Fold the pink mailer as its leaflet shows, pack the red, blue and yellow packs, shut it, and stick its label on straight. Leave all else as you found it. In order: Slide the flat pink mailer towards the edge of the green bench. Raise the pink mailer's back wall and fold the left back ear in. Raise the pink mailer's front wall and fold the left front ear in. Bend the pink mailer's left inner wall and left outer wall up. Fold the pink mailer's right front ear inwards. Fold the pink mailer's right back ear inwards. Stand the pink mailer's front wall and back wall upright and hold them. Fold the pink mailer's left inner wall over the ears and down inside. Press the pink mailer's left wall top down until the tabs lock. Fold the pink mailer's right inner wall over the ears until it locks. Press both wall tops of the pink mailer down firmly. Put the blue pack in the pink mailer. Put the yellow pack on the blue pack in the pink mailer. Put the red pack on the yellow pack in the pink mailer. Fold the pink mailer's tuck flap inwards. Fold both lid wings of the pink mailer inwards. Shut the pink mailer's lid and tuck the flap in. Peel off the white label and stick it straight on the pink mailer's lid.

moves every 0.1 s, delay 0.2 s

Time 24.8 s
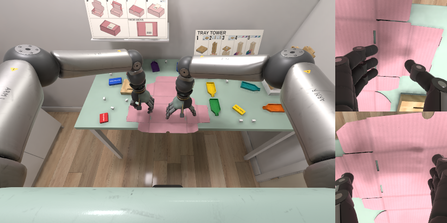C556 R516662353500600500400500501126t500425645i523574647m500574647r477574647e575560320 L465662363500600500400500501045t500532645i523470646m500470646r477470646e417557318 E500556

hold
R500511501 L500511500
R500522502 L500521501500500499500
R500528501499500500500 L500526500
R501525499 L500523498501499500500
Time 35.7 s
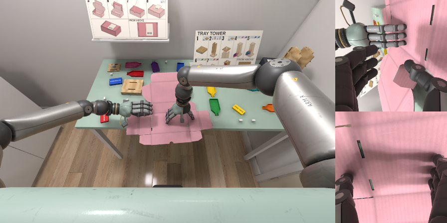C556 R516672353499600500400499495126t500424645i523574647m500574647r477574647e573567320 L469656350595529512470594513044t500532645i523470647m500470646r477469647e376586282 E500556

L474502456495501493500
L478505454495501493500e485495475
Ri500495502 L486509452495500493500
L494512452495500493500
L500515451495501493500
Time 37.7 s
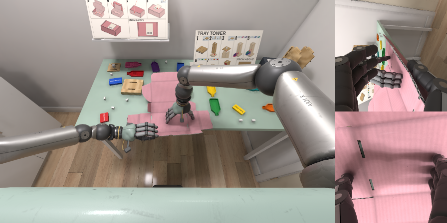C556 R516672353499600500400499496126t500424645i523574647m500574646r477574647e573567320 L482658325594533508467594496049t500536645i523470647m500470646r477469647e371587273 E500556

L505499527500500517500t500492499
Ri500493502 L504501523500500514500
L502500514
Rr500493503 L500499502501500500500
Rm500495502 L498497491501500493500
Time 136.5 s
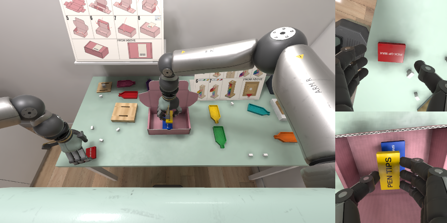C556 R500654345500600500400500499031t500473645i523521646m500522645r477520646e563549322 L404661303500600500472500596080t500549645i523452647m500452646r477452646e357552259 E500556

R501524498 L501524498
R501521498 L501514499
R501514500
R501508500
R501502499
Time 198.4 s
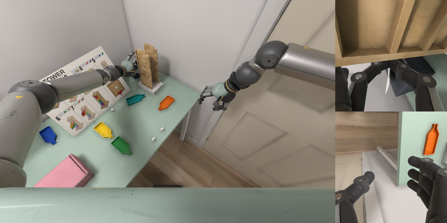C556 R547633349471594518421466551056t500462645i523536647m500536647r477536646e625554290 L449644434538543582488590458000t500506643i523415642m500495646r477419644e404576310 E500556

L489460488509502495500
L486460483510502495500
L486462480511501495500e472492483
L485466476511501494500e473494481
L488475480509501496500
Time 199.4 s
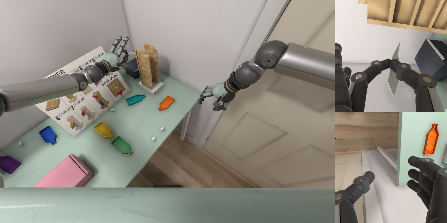C556 R548633350471594518421466551056t500462645i523536647m500536647r477536646e625554290 L441618423544517588499598481000t500506643i523415642m500495646r477422645e382569297 E500556

L495486483503500499500
L490475467506499497500
L489473458506499497500
L494479455505499497500e476493472
L500489454505500498500e481496475
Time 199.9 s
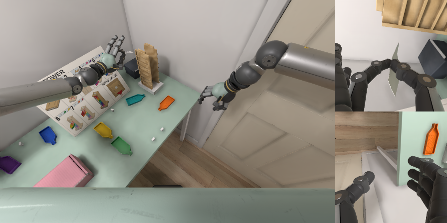C556 R548633349471594518421466550056t500462645i523536647m500536647r477536646e626554290 L438610411543511590502599487000t500506643i523415642m500495646r477422645e373567288 E500556

L507499454504501498500e486502478
L516507455502503499500e491505484
L523511460501506500500e496505491
L528514463500508500500e499506496
L530515465500508499500
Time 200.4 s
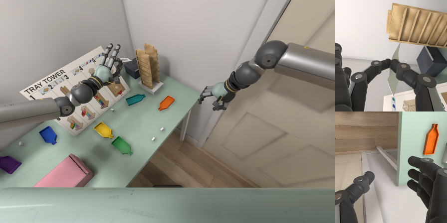C556 R548633350471594518421466551056t500462645i523536647m500536647r477536646e625554291 L443610388547505588504600492000t500506643i523415642m500495646r477422645e366567277 E500556

L531516465501508500500
L531515465501507500500
L532514466500508500500
L533514466499509499500
L533513467499512499500e506506507
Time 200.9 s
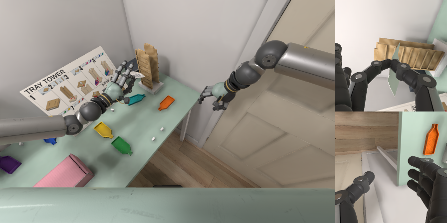C556 R548633350471594518421466551056t500462645i523536647m500536647r477536646e625554291 L460619369559505581503600492000t500506643i523415642m500495646r477422645e367573276 E500556

L533513468499515499500e507504509
L534512470498516499500e508505510
L534513470497515499500e508507509
L535511470498516498500t500482490m500533477r500501500e510507512
L535511469498516498500e512507514
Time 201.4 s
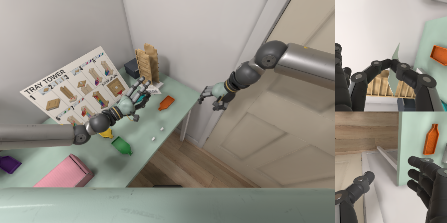C556 R548633350471594518421466551056t500462645i523536647m500536647r477536646e625554291 L479626352577506563502599488000t500506643i523415642m500495646r477422645e370576280 E500556

L534511470498516499500e514507515
L535512470498516499500e515508515
L534512471498515499500e518510516
L532511472498514499500e518509516
L520507482499509499500
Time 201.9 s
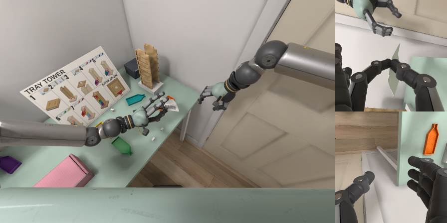C556 R548633350471594518421466551056t500462645i523536647m500536647r477536646e625554291 L497633338591506540501599484000t500506643i523415642m500495646r477423645e376579286 E500556

hold
L500499499500501500500
hold
hold
hold
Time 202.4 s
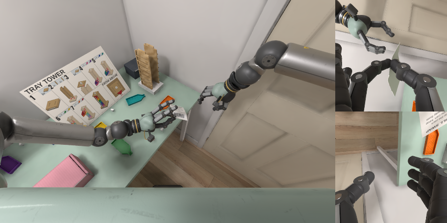C556 R547633350471594518421466550056t500462645i523536647m500536647r477536646e625554291 L504635331595505530500598483000t500506643i523415642m500495646r477423645e381582290 E500556

hold
L499499499 B499501502
B498502509
B496504520
B493507531
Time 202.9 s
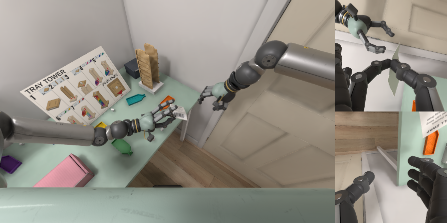C556 R547633350471594518421466551056t500462645i523536647m500536647r477536646e625554290 L504635331595505530500598483000t500506643i523415642m500495646r477423645e380582290 E500556

B490510539
B488512548
B487513556
B485514564
B483515570
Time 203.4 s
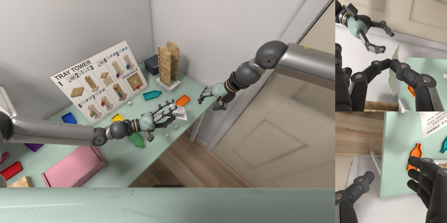C556 R547633350471594518421466550056t500462645i523536647m500536647r477536646e625554290 L504635331595505530500598483000t500506643i523415642m500495646r477423645e380582290 E500556

B482516574
B481518578
B481518579
B480518581
B481517580
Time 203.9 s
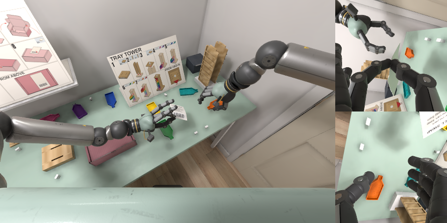C556 R547633350471594518421466551056t500462645i523536647m500536647r477536646e628554287 L504635331595505530500598483000t500506643i523415642m500495646r477423645e384582294 E500556

B481517577
B482516574
B483516569
B485514563
B487513556
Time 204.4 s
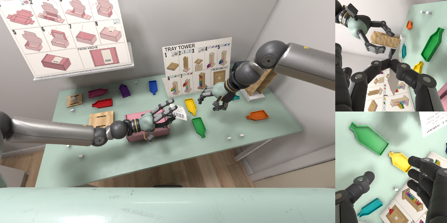C556 R548633350471594518421466551056t500462645i523536647m500536647r477536646e625554291 L504635331595505530500598483000t500506643i523415642m500495646r477423645e381582290 E500556

B489511548
B491509538
B494506527
B496504518
B498502508
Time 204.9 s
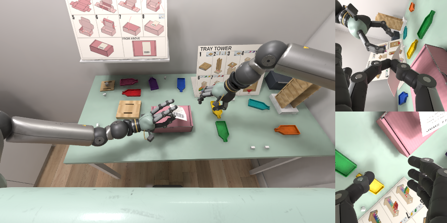C556 R548633350471594518421466551056t500462645i523536647m500536647r477536646e626554291 L504635332595505530500598483000t500506643i523415642m500495646r477423645e381582290 E500556

hold
hold
R498500506501488498500t500503500i500497500m500497500r500497500 L501502509498501500500
R496501513502477495500t500506500i500493500m500493500r500494500 L501504518496503500500
R494501517503473494500t500510500i500490500m500490500r500490500 L501505522495504499500
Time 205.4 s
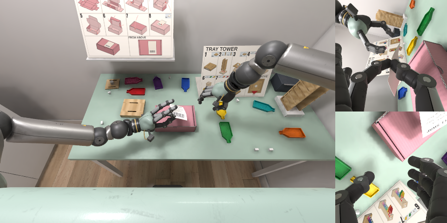C556 R547634351471594517417466544056t500462645i523536647m500536647r477535646e624554292 L504636333595505529500598482000t500506643i523415642m500495646r477423645e381582291 E500556

R493501517503473494500t500512500i500488500m500489500r500488500 L501505522495503499500
R494501516503473494500t500511500i500490500m500489500r500490500 L501505519495503500500
R494500515503472494500t500505499i500497499m500497499r500498499 L502505516495503500500
R492500514503472494500t500501500i500499500m500499500r500499500e474490522 L501506508493502500500
R491501514503473494500t500502500i500498500m500498500r500498500e473489521 L500507500492500500500
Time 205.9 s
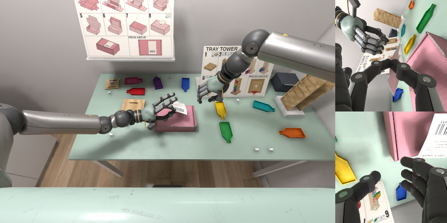C556 R544635360475597507403475495030t500475645i523523647m500523647r477523646e613551303 L505639344597507522500596472000t500506643i523415642m500495646r477423645e386583295 E500556

R490502514503473494500t500504499i500498500m500498500r500498500e472491520 L499507497492499500500
R489503512503472495500t500512497i500494499m500494499r500494499e471493518 L500507495491500500500
R487503512503472497500t500501500i500499500m500498500r500499500 L500507495491500500500
R485505512503472498500t500503500i500498500m500497500r500498500 L500507496491500501500
R483507510503472499500t500496502i500501501m500501501r500501501 L500507495491500501500
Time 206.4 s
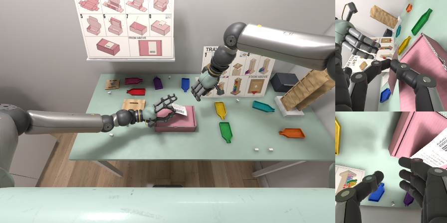C556 R539637367481598502414485451022t500480643i523520646m500520646r477520646e602548310 L505643344597510521500591458000t500506643i523415642m500495646r477423645e387585295 E500556

R482507508502472500500 L500505496491500500500
R480508506502472500500t500498501 L500506495491500500500
R479508506503472500500 L500505495491500500500e501501503
R480508505503472500500e468500509 L500504495491500500500
R480508505503472500500e465497508 L500505496491500501500
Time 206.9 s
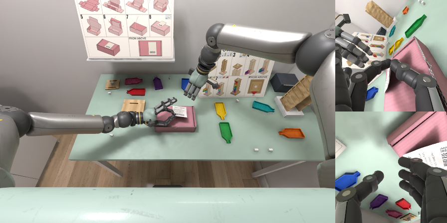C556 R528641372483598496455489411024t500478645i523521647m500520647r477521647e584547318 L505647342597514519500581442000t500506643i523415642m500495646r477423645e387585294 E500556

R479507505503472500500e463498507 L500505496491500501500t500483491m500534476
R480508503502474500500e466503507 L500505495492500500500
R488504501501484500500 L500503496495500500500
hold
R501499498501499500500
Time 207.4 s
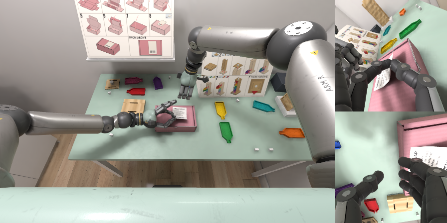C556 R519645375486599493498492400024t500478645i523521647m500520647r477521647e570546321 L505650340597517516499572431000t500506643i523415642m500495646r477423645e388585294 E500556

hold
hold
R499502496 L501499500500499500500
R498505492 L501499500500498500500
R498506489 L502499499500497500500
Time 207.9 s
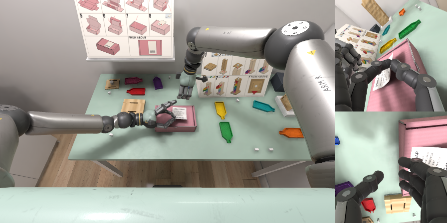C556 R518645375486599493500493400024t500478645i523521647m500520647r477521647e568546321 L505650340597517517499572430000t500506643i523415642m500495646r477423645e387585294 E500556

R498506489 L502499499501496500500
R498506489 L502499499501497500500
R498506491 L501500500500497500500
R499503494
hold
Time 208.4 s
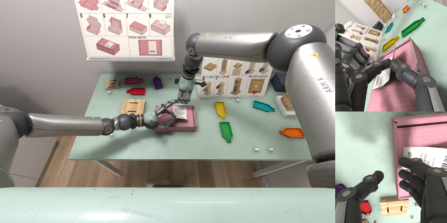C556 R517649370486599493500493400024t500478645i523521647m500520647r477521647e571548321 L506650340596517523504572431000t500506643i523415642m500495646r477423645e387586293 E500556

hold
hold
L501499498
R502500499 L502499497
L503499497
R502500498 L504499497
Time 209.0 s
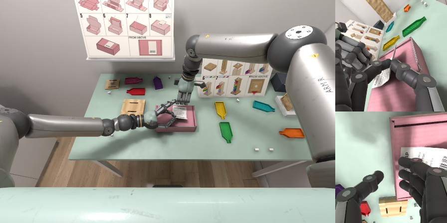C556 R517650369486599493500493400024t500478645i523521647m500520647r477521647e571548321 L506650340596517523504572431000t500506643i523415642m500495646r477423645e387587293 E500556

R502500498 L504499497
R502500498 L503499497
hold
hold
hold
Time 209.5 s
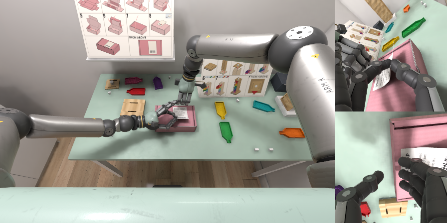C556 R517650369486599493500493400024t500478645i523521647m500520647r477521647e572548321 L507650339596517523504572431000t500506643i523415642m500495646r477423645e387587293 E500556

R500503493501500498500
R499507488501500497500
R499510489501500498500
R499512492
R500514495501500499500
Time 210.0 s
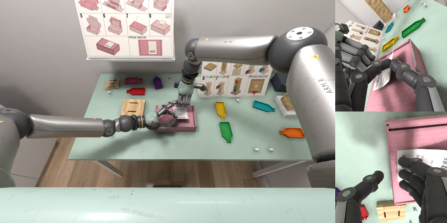C556 R517653366489599494500494400024t500478645i523521647m500520647r477521647e572549321 L507650339596517523504572431000t500506643i523415642m500495646r477423645e387587293 E500556

R500514498
R501511499500500500500
hold
hold
Rm500501500 Lt500486493m500527483
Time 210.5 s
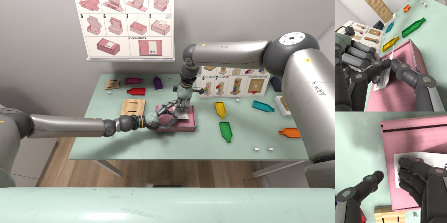C556 R517656366490599494500494400024t500478645i523520645m500520647r477521647e570551322 L507650340596517523504572431000t500507643i523415642m500495646r477423645e388587294 E500556

Ri500500503 L501498499t500495498m500510495
Lt500501500m500499500
L501497500
Ri500500504 Lt500501500
L501498500t500501500m500500499
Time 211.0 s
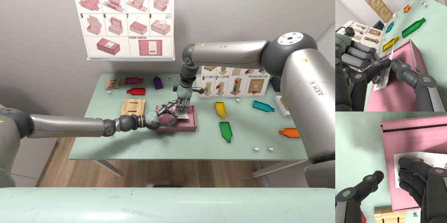C556 R517656366491599493499493400024t500478645i523520645m500520646r477521647e570551322 L507650340596517523504572431000t500507644i523415642m500493646r477423645e388587294 E500556

L501498500t500503500m500498500
Ri500501504 Lt500509500i500494496m500492500r500492496
Lt500514500i500491494m500489500r500484491
L500499498t500515500i500487491m500491500r500483491
L497498493t500513500i500488491r500484490
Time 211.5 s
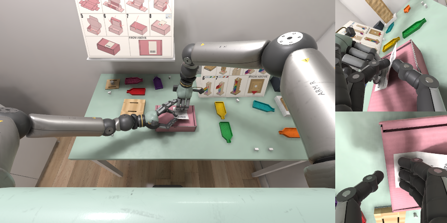C556 R517656366491599493499493400024t500478645i523520646m500520646r477521647e570551322 L507649341596517523504572431006t500512644i523413641m500489646r477419644e387587294 E500556

L494497486i500492494r500489492
L491497481t500502500i500495495r500493494
L491497484t500496501i500497497
L492498486t500494501r500497497
Ri500503504 L493498488i500498498r500496497
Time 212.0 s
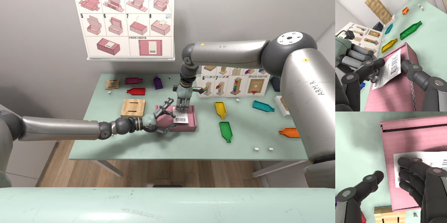C556 R517656366491599493500493400024t500478645i523519646m500520646r477521647e570551322 L504648334596516523504572431026t500525644i523400631m500482646r477400632e383586291 E500556

L496499492
Lt500498500r500497497
Lr500499499
Ri500503503
Ri500504503 L501499500
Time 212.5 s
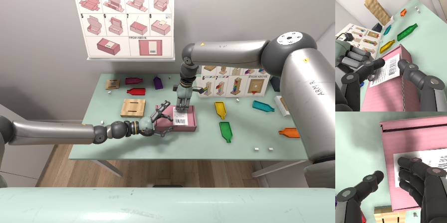C556 R517656366491599493500493400024t500478645i523520647m500520646r477521647e570551322 L502647331596517523504572431020t500520645i523398629m500482646r477397629e380585289 E500556

hold
R502510498504500501500 L492497496502500503500e493490499
R501509497509500499500 L477492488504501508500e480475491
R501508495512500498500 L465487483506501512500e471466481
R501507494513500498500i500504503 L461486484507501513500
R502506495513500498500 L461487488506502512500
R502505495513500497500 L461486494506502512500
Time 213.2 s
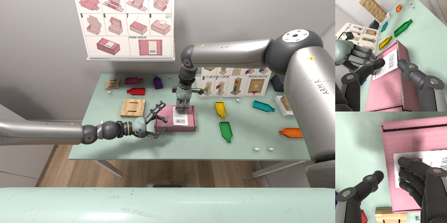C556 R517656365495600503499502400024t500478645i523519646m500520646r477521647e572550322 L492644326594525524496576435020t500520645i523398629m500482646r477397629e373575284 E500556

R502505492510500498500i500507503 L460486499506502513500e478476464
R503506486505500499500i500508503 L459486500507502513500
R503505480i500511503 L460486499506502513500
R503505476i500513503r500504501 L459485499506502513500
R502505477i500514503m500504501 L469489499505501510500
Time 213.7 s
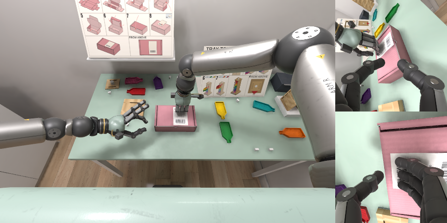C556 R517656361500598520500520402022t500478645i523515646m500518646r477517646e576548320 L468637322585545526474580446020t500520645i523398629m500482646r477397629e358559260 E500556

R501504478i500515503m500504502r500506502 L486494500
R501505478i500515503m500505502 L498499500
R501505478i500515503m500505502r500506502e503501499
R501505478i500514503e502500499
R501505477m500505501r500506501
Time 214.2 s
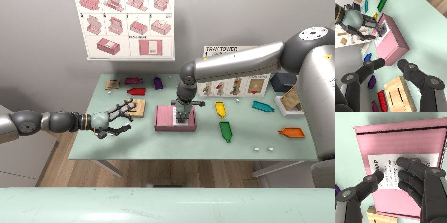C556 R517656350500598521500521402023t500478645i523518647m500519646r477519646e579548320 L457633323580553528464579451020t500520645i523398629m500482646r477397629e356556252 E500556

R501500481i500514502 L501499499
R502493490
R501490505i500511502m500501501r500501501
R499492521i500497500m500498500r500497500
R497495530i500490498m500497499
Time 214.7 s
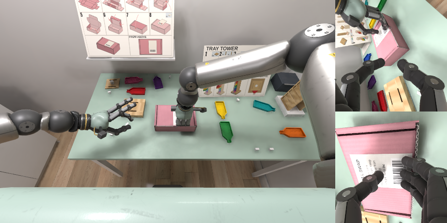C556 R517653343500598520500520402027t500478645i523531648m500523647r477524647e580545320 L457632323580553527464579450020t500520645i523398629m500482646r477397629e356556252 E500556

R497497533i500489498r500497499
R497498533
R498498533
R498497525e486500503
R500498512e493497501
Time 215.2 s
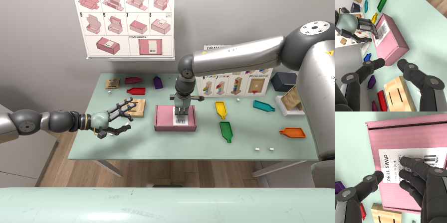C556 R515652360500598520500520402025t500478645i523522647m500521646r477521647e575546321 L457632322580553527464579450020t500520645i523398629m500482646r477397629e356556252 E500556

hold
hold
hold
hold
hold
